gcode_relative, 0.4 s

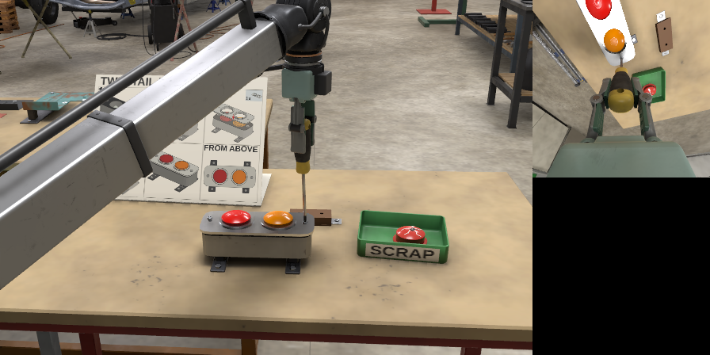R 833 -559 240, 0 0 -100, 94 -35 0, 31. Camera -182 -587 604, 92 9 -39, 9 -100 -2

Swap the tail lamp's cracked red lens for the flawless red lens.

G91 G1 X2.0 Y-1.3 Z0.0 A-0.1 B0.0 C-30.6 S21.5
